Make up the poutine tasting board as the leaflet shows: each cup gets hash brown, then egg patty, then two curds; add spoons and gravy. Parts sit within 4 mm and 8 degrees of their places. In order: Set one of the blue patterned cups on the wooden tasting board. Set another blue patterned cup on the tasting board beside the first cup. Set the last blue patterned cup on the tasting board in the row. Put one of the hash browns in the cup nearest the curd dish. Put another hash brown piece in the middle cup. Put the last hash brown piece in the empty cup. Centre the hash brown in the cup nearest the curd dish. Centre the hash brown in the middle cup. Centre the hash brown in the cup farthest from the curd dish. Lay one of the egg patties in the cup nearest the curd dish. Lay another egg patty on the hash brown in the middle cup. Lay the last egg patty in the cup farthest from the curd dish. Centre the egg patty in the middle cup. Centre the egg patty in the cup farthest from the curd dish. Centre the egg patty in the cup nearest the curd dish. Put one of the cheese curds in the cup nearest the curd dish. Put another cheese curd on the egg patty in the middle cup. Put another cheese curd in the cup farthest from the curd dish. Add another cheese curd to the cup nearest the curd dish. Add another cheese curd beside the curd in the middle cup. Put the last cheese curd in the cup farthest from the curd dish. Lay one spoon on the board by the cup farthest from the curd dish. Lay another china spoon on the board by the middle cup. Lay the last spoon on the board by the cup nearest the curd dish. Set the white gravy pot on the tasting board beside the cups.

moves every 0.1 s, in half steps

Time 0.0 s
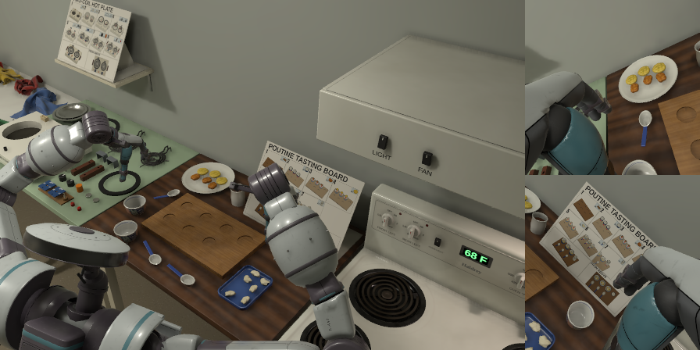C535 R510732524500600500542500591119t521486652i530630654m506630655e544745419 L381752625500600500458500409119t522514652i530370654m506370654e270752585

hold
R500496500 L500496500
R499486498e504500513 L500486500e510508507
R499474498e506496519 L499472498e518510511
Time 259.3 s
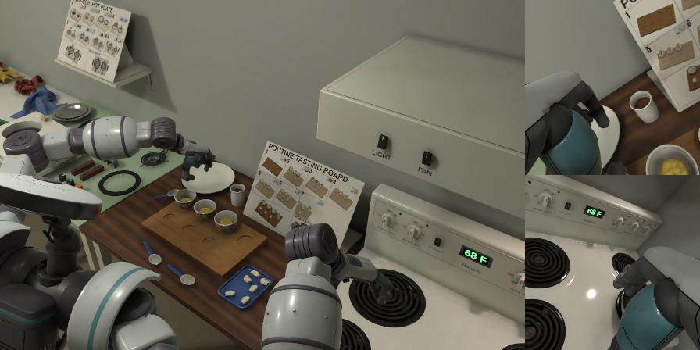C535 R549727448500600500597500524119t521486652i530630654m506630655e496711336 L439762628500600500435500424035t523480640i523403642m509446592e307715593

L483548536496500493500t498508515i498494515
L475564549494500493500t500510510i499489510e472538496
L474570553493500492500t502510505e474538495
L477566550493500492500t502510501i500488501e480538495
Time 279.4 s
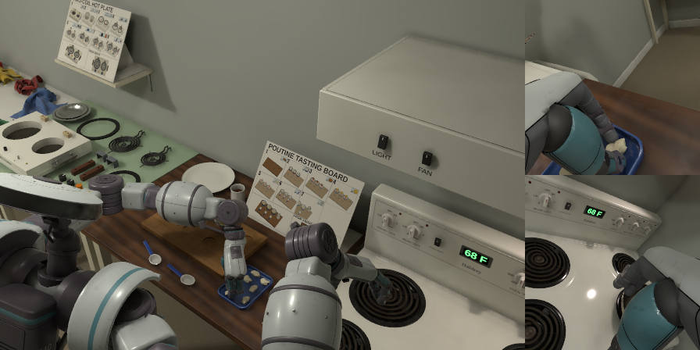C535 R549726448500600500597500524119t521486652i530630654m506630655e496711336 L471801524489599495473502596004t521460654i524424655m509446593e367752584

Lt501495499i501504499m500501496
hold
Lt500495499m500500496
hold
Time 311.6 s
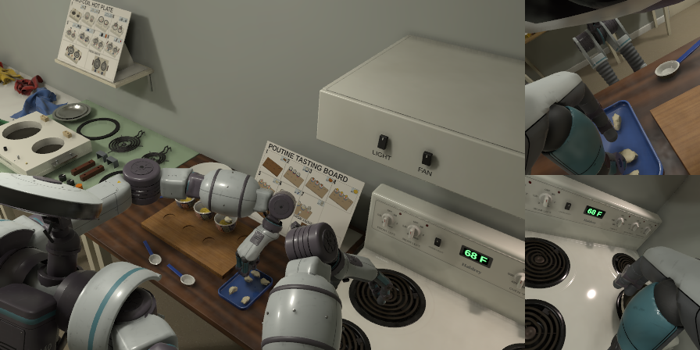C535 R549726448500600500597500524119t521486652i530630654m506630655e496711336 L485792538492599508565499576008t521462654i523422655m509446592e404727567

L497532497
L498526499
L497520497
L496514495e496502501
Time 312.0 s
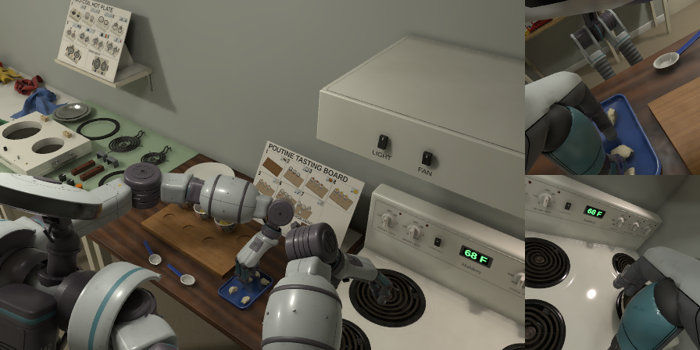C535 R549727448500600500597500524119t521486652i530630654m506630655e496711336 L485799537492599507565500576011t521464654i523419655m509446593e404731567

L493510492e495498504
L493506492
L496508495
L500508500e496520501
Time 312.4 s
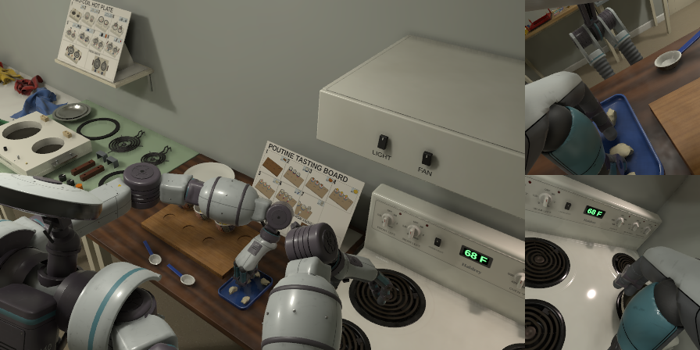C535 R549726448500600500597500524119t521486652i530630654m506630655e496711336 L484801535492599508565499576011t521464654i523419655m509446593e403731568

L501508502
hold
hold
hold
L498502501t500495500i500503500
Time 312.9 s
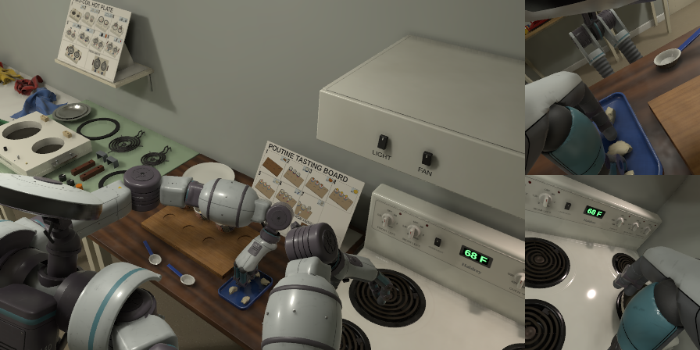C535 R549726448500600500597500524119t521486652i530630654m506630655e496711337 L484801536492599508565499576011t521464654i523419655m509446593e403733568

L497502503500502500500t500494500i500504500
Li500505500
Lt500498499i500501500
Lt501495499i501504499m500500498
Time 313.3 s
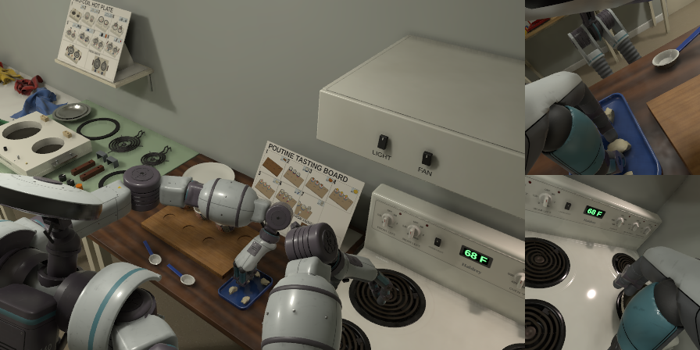C535 R549726448500600500597500524119t521486652i530630654m506630655e496711337 L483801536492599508565499576005t521459653i523423655m509446593e403733568

Lm500500496
L501502502
Lt500498499m500500496
L500500500t500498499m500500497
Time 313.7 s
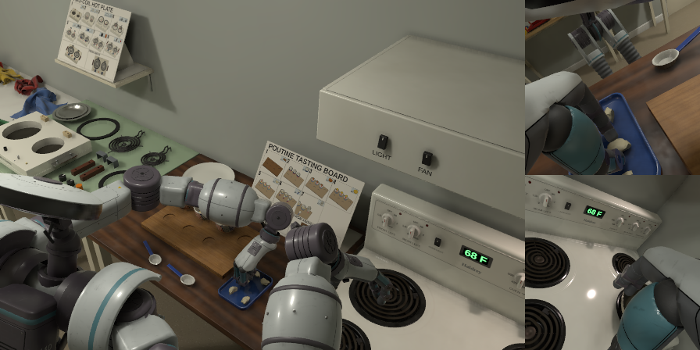C535 R549726448500600500597500524119t521486652i530630654m506630655e496711337 L483802536492599507565500576002t522458653i524423655m509446588e403733568

L500498500m500500497
hold
L500496500
L500494500
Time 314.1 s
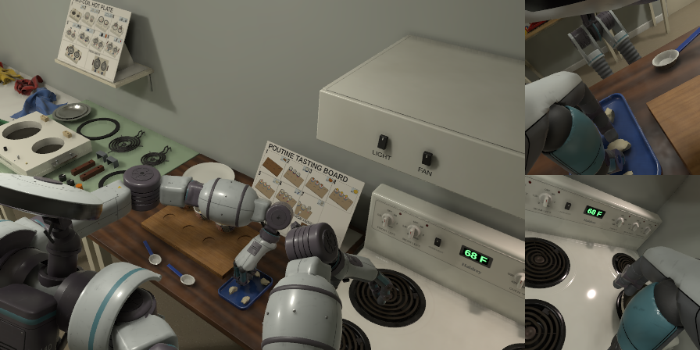C535 R549727448500600500597500524119t521486652i530630654m506630655e496711337 L483801536492599508565499576002t522457653i524424655m509446586e403733568

L500492500
L500490500
L500490500
hold
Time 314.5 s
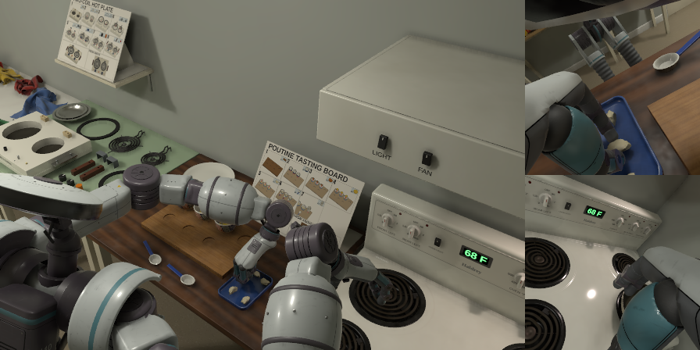C535 R549726448500600500597500524119t521486652i530630654m506630655e496711337 L483799536492599508565499576002t522457653i524424655m509446586e402732568

hold
hold
L499478502
L495456510
L483446536e478464519
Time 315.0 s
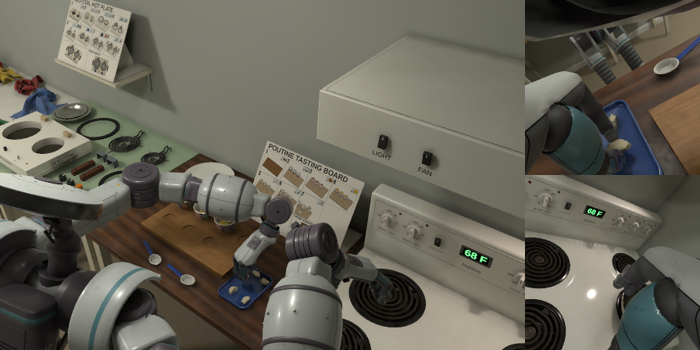C535 R549727448500600500597500524119t521486652i530630654m506630655e496711337 L483794537492599508565499576002t522457653i524424655m509446586e402730569

L470452563e464464527
L459462589500498500500e452474535
L451478604e447486538
L449488611500498500500e444476537
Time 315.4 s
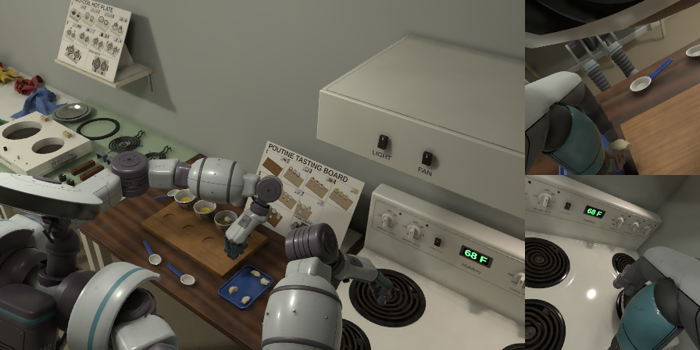C535 R549727448500600500597500524119t521486652i530630654m506630655e496711336 L475786554492599508565499576002t522457653i524424655m509446586e392724576

L449488611501498502500e448458530
L449484611501498502500e452438522
L448486609e458446519
L448486609502498499500e456468519
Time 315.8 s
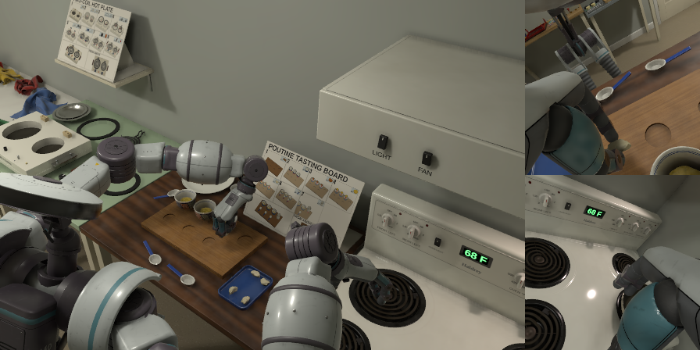C535 R549726448500600500597500524119t521486652i530630654m506630655e496711336 L463783577492599507564500577002t522457653i524424655m509446586e382714582

L447488611502496501500e459490518
L448488613e465496514
L450490608e472494510
L454488599502498499500e478496511
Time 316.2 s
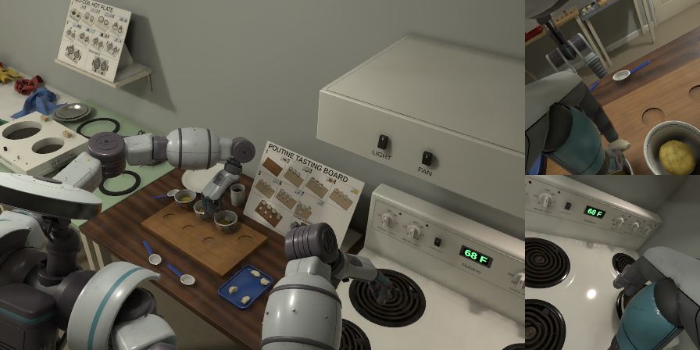C535 R549727448500600500597500524119t521486652i530630654m506630655e496711336 L452781601492599507562500578002t522457653i524424655m509446586e374713585

L460488585e488496508
L470492563e492490502
L481496541502500501500e502488499
L494496521e503490497
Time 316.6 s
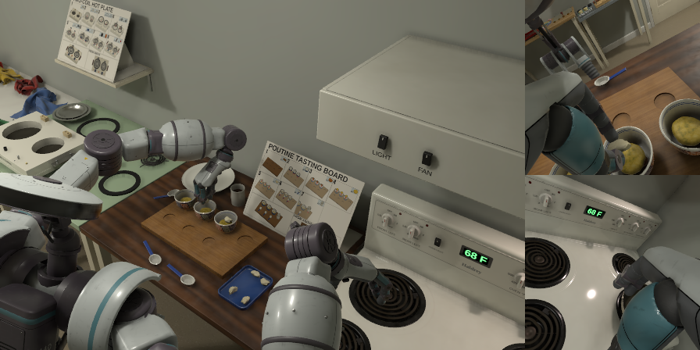C535 R549726448500600500597500524119t521486652i530630654m506630655e496711336 L445779615492599507561499579002t522457653i524424655m509446586e371711586

hold
hold
hold
L499516498505496496500
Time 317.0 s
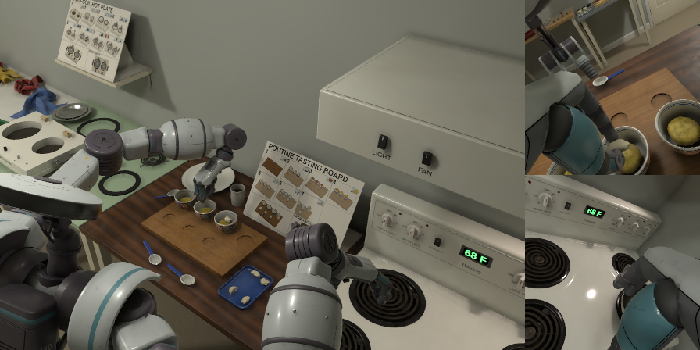C535 R549727448500600500597500524119t521486652i530630654m506630655e496711336 L445779616492599507561499579002t522457653i524424655m509446586e372711586

L501532498510492493500
L501538496510492493500
L501532498508494493500
L500524500
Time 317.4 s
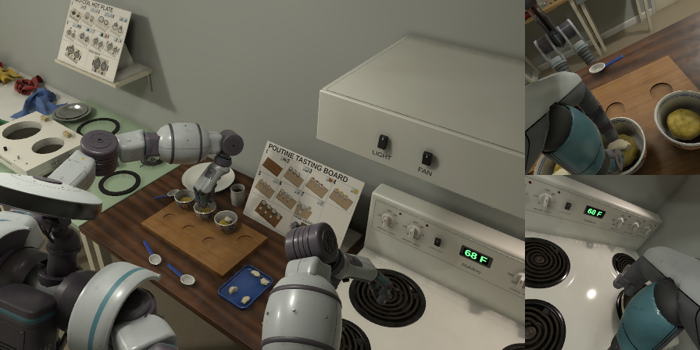C535 R549726448500600500597500524119t521486652i530630654m506630655e496711336 L445786616496599514557491582002t522457653i524424655m509446586e367713588

L500518500e498502501
L500510500502500499500
hold
hold
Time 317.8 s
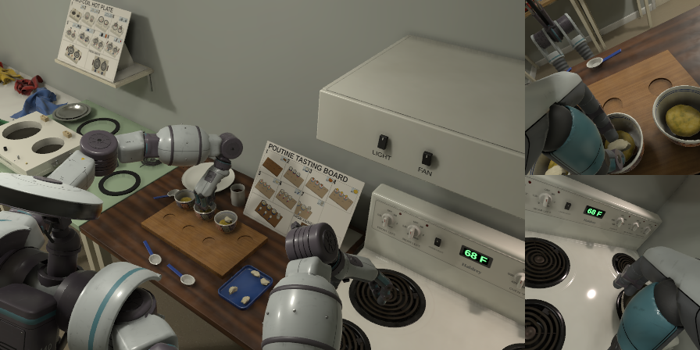C535 R549727448500600500597500524119t521486652i530630654m506630655e496711336 L445788616496599516556489582002t522457653i524424655m509446586e367713588

hold
L499500498t500499500
L499500496i500501500
Lt500501500i500499500
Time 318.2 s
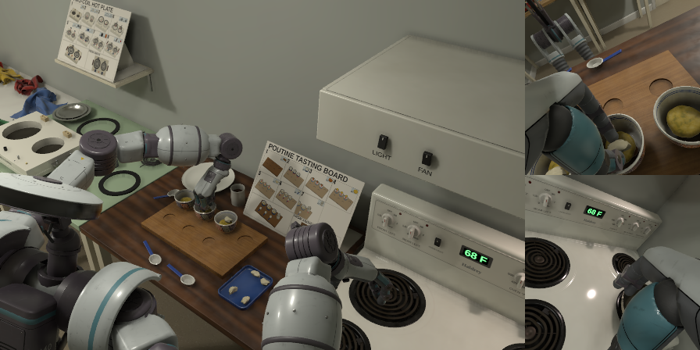C535 R549727448500600500597500524119t521486652i530630654m506630655e496711336 L445788615496599515556489582002t522458653i524424655m509446586e367713588

hold
L500498500t500501500i500499500
L500492500t500503500i500498500m500500501
L500474500t500503500m500500503
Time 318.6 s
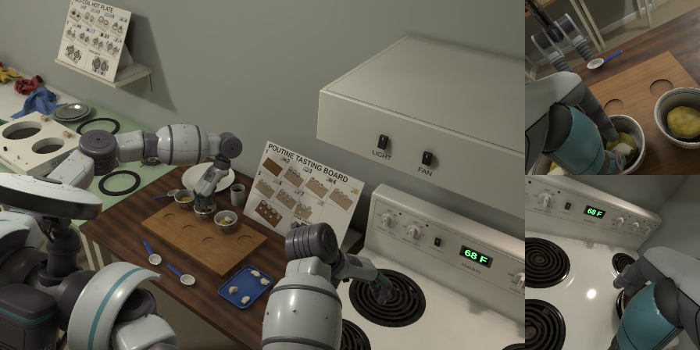C535 R549727448500600500597500524119t521486652i530630654m506630655e496711336 L445787615496599515556489582005t521460653i524422655m509446586e366713588

L501456498t500503500i499499500m500501504
L507446488498500501500t500502500m500501504e501472496
L517448472498498501500i499500500m500500503e510468493
L538468445498498501500m500500503
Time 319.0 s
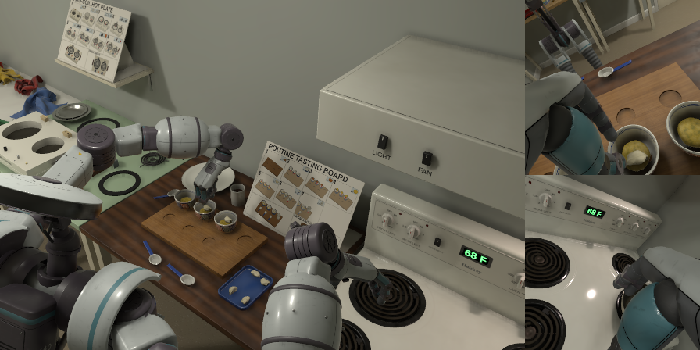C535 R549726448500600500597500524119t521486652i530630654m506630655e496711336 L448776611497599515556489582007t521462653i523422655m509446591e367707587

L556492419497498503500m500499502
L566516404497496503500e547512482
L570522398496496501500m500499501e552510479
L570524396496496501500e555514476
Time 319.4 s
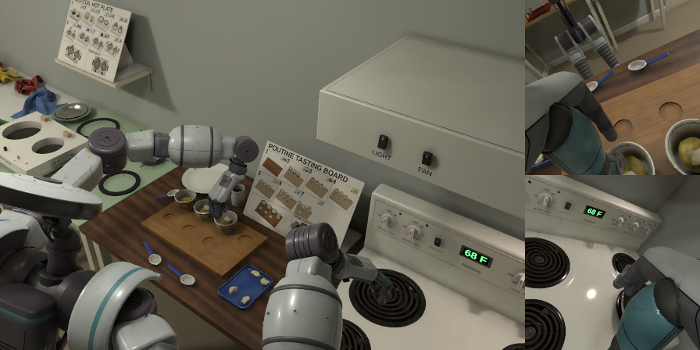C535 R549727448500600500597500524119t521486652i530630654m506630655e496711336 L462779591494599513554492584008t521462653i523422655m509446592e376708584

L569524394496496501500e559516473
L567524395496496501500
L569524394494496502500e558554471
L570526396e556576469
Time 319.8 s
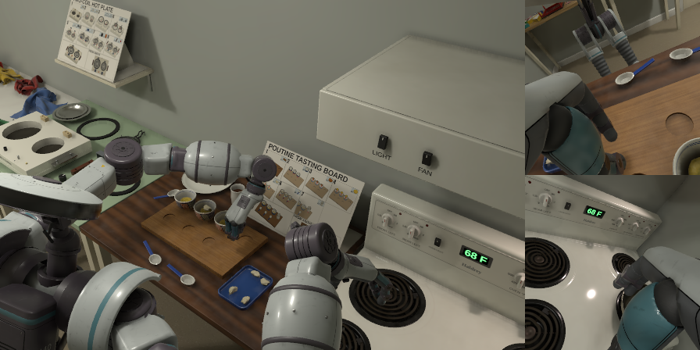C535 R549726448500600500597500524119t521486652i530630654m506630655e496711337 L477784568492599510552495586008t521462653i523422655m509445593e389714577

L570528396496496501500
L568526397496496501500
L568522397496496501500
L563522402e562520447
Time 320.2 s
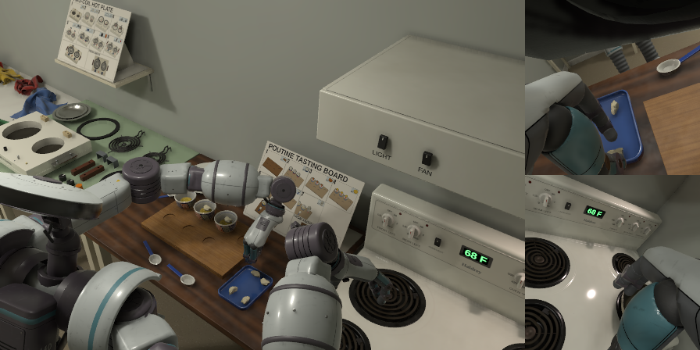C535 R549726448500600500597500524119t521486652i530630654m506630655e496711337 L491789546490599508549498587008t521462653i523422655m509445593e404725568

L555520415498498499500e555512453
L540514438498498499500e539510464
L526510461498498499500e524510476
L511504482
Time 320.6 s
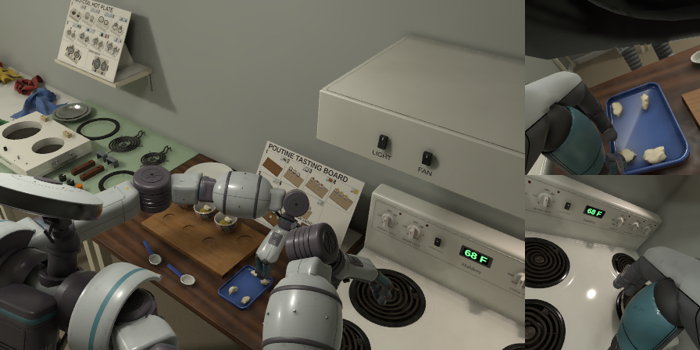C535 R549727448500600500597500524119t521486652i530630654m506630655e496711337 L499792534490599506548499588008t521462653i523422655m509445593e413728559

hold
hold
L501500502
L500502500t500503500i500498500
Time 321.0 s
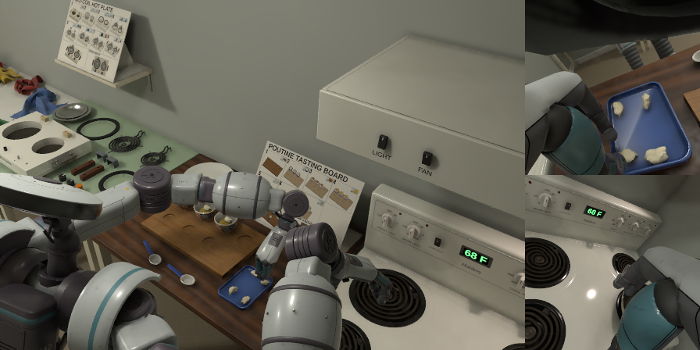C535 R549726448500600500597500524119t521486652i530630654m506630655e496711337 L499792534491599506548499588008t521462653i523422655m509445593e413728559

L498516499
L495530497i500498500
L495532497
L498522499
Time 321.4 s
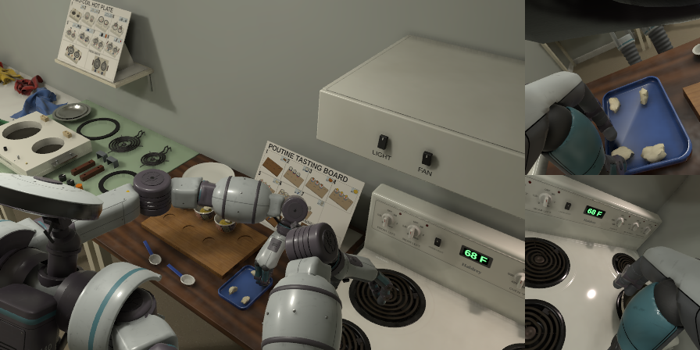C535 R549727448500600500597500524119t521486652i530630654m506630655e496711337 L498798534491599506548499588012t521465653i523420655m509445593e413731559

L496514495
L493510492
L491510490e495500506
L491510490
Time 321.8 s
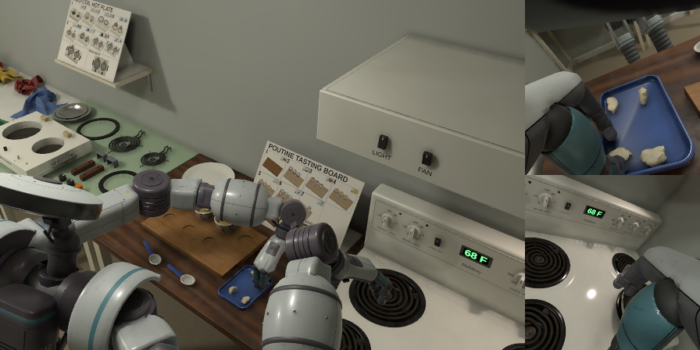C535 R549726448500600500597500524119t521486652i530630654m506630655e496711336 L497800532491599506548499588012t521465653i523420655m509445593e412732560

L496508493
L499512498498500501500e499520498
L501508502e499518498
hold
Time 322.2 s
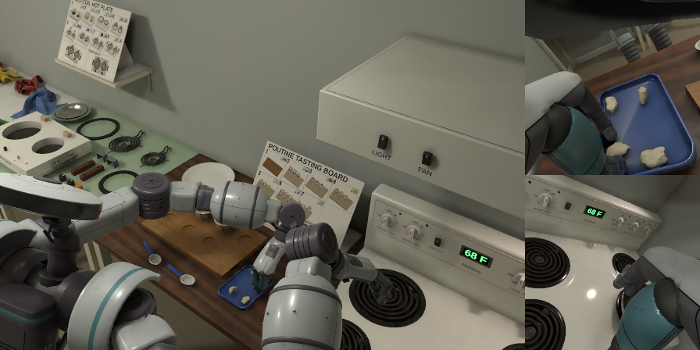C535 R549727448500600500597500524119t521486652i530630654m506630655e496711336 L497802532491599506548500588012t521465653i523420655m509445593e411735560

hold
hold
L502500499500494500500t500497500i500502500
L502500501502488499500t500496500i500504500
L501500502502490499500t500496500
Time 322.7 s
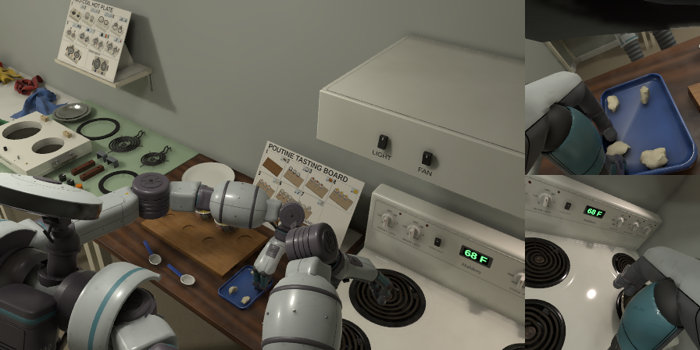C535 R549727448500600500597500524119t521486652i530630654m506630655e496711336 L497802531490599505546500589011t521464653i523420655m509445593e411735561

L501500502500496500500t500496500i500504500
Lt500497500
Lt500499500m500500499
Lt500499499i500502499m500500497
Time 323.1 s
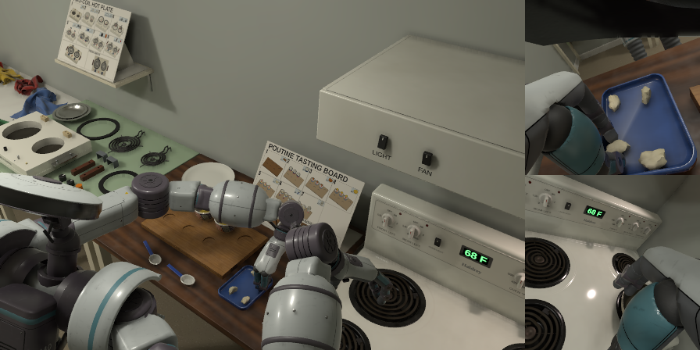C535 R549727448500600500597500524119t521486652i530630654m506630655e496711336 L497801532490599505543499590005t521460653i524424655m509445593e410735561

Lt500497499i500504499m500501496
Lm500500496
L500498500m500500496
L500496500
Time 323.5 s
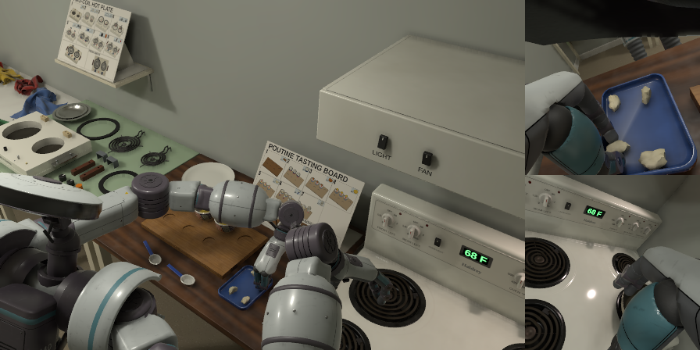C535 R549727448500600500597500524119t521486652i530630654m506630655e496711336 L497801532490599505543499590004t521460653i524425655m509445588e410735561

L500496500m500500498
L500494500
L500492500i500501500m500500499
L500492500
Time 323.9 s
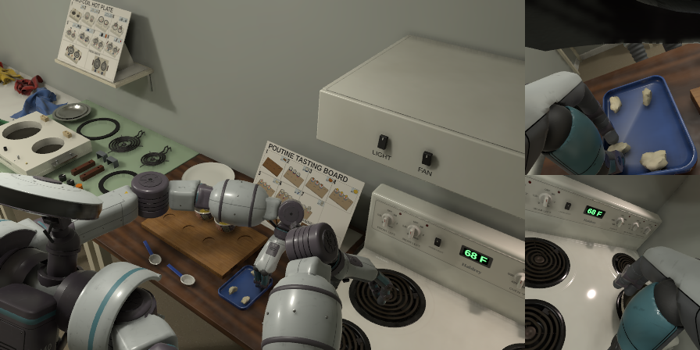C535 R549727448500600500597500524119t521486652i530630654m506630655e496711336 L497800532490599506543499590001t522458652i524427654m509445586e410734561

L500492500i500501500
hold
Lt500502501i500498500m499500507
Li500499500
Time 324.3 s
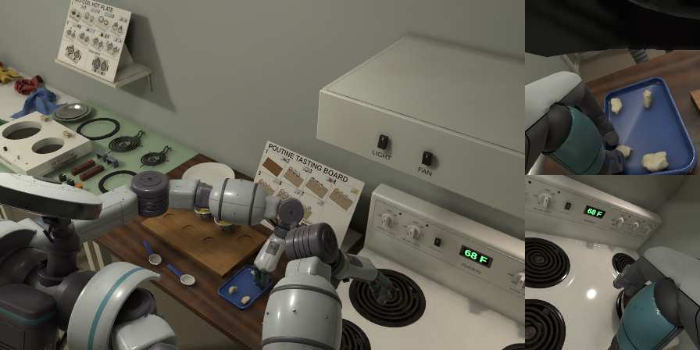C535 R549727448500600500597500524119t521486652i530630654m506630655e496711336 L497799532490599506543499590001t522458652i524428654m509446587e410734561

Lt500499500i500501500m500500503
Lm500500497
L500500500500496500500m500500497
L501500504500486500500t500501500i500498500m500500499
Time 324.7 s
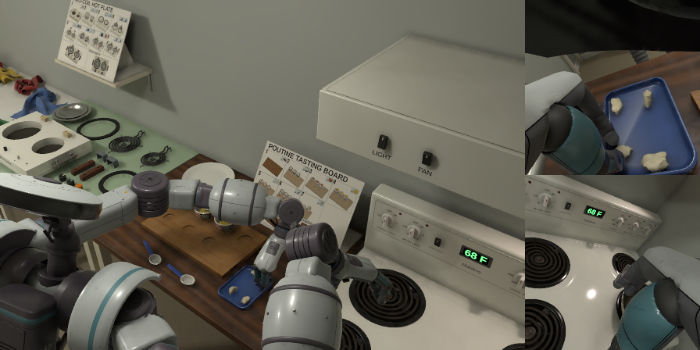C535 R549727448500600500597500524119t521486652i530630654m506630655e496711336 L497799532490599505542499591000t522458652i524428654m508446589e410734561

L504500505500476500500t500504501i499494501m500500503
L504500505500472500500t500506501i499492501
L503502503500474500500
L501508504m500500502
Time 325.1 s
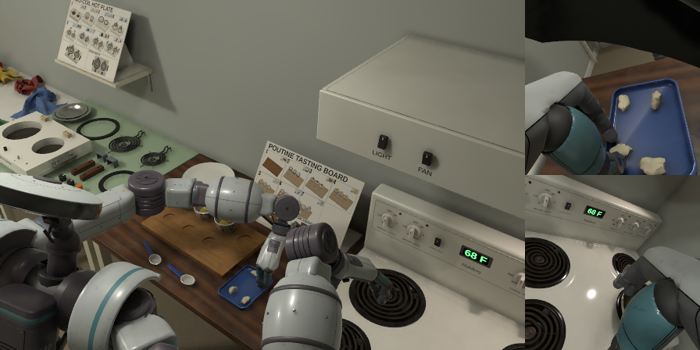C535 R549726448500600500597500524119t521486652i530630654m506630655e496711336 L498799533489599504524499597008t522462653i523421655m508446592e406735564

L501512502498496499500e495504504
L500512500
L500508500
L500506500
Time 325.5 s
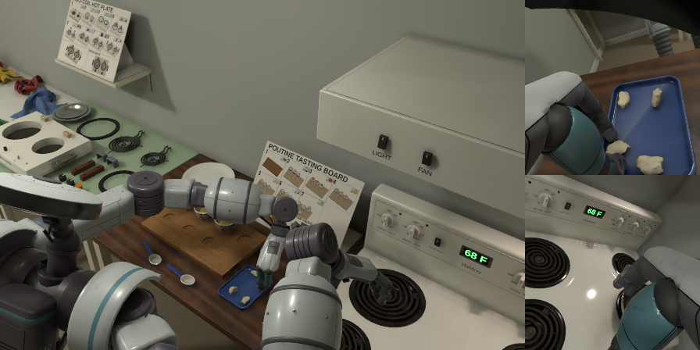C535 R549727448500600500597500524119t521486652i530630654m506630655e496711336 L498801533489599503523500597009t522463653i523421655m508446593e406736565

hold
L502502499
hold
Lt499501500i499499500
hold
Lt500499500i500501500
L502502499502500499500t500496499i501504499m500500498
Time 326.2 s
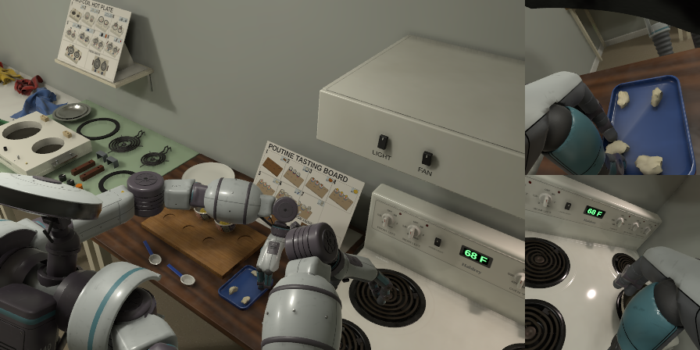C535 R549726448500600500597500524119t521486652i530630654m506630655e496711336 L498801533489599503523500597009t521463653i523421655m508446593e406737565

L502502499502504499500m500500496
L497502497502514499500
L492500494500524500500m500500496
L490500493501528502500m500500496
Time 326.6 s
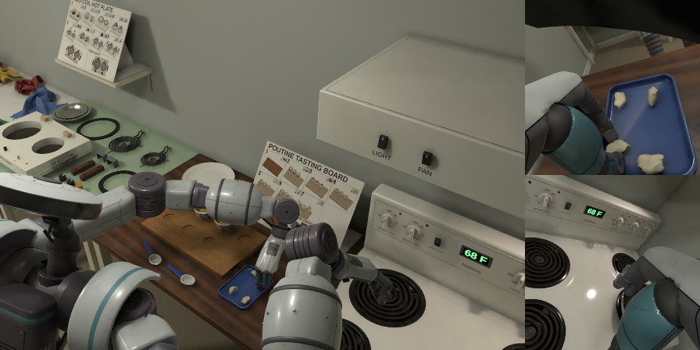C535 R549727448500600500597500524119t521486652i530630654m506630655e496711336 L497802532490599504532499595005t522460653i524424654m509445589e407736563

L490500493501528502500e515490487
L492502494500522500500
L497502497500512500500
hold
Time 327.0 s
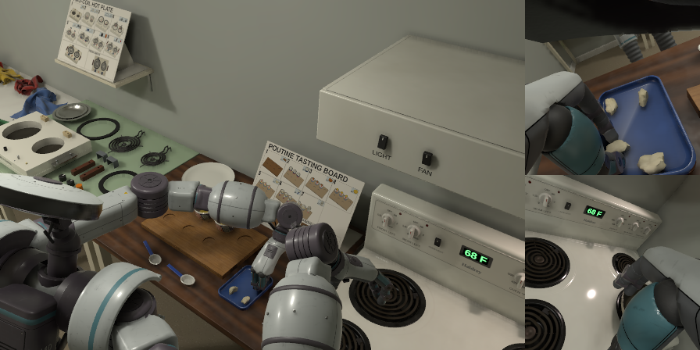C535 R549726448500600500597500524119t521486652i530630654m506630655e496711337 L496802531491599506546499589005t522460653i524425654m509445586e410735562

hold
L498502501
hold
L500502500502502499500
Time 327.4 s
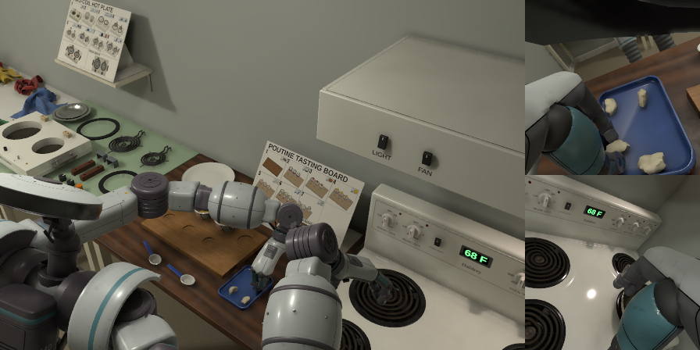C535 R549727448500600500597500524119t521486652i530630654m506630655e496711337 L495802531491599506547499589004t522460652i524425654m509445586e410735562

hold
L500502500500500500500
hold
hold
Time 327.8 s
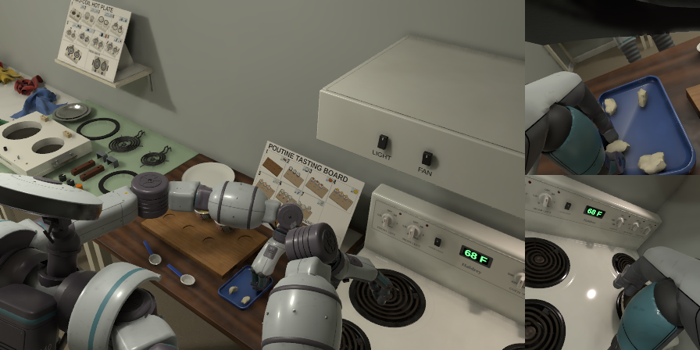C535 R549727448500600500597500524119t521486652i530630654m506630655e496711337 L495802531491599506547499588004t522460652i524425654m509445586e410735561

hold
L500500500
hold
L500498500
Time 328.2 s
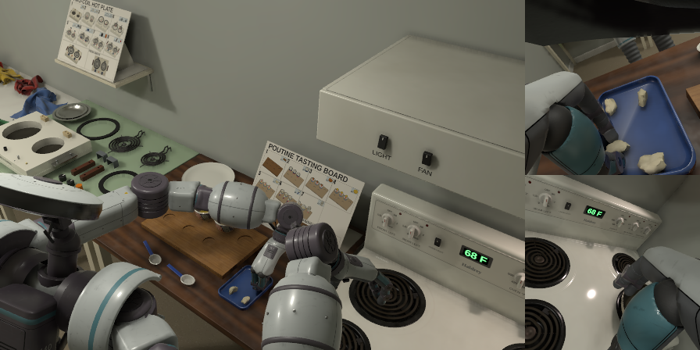C535 R549727448500600500597500524119t521486652i530630654m506630655e496711337 L495802531491599506547499588004t522460652i524425654m509445586e410735562

hold
L500496500
L500494500
L500492500
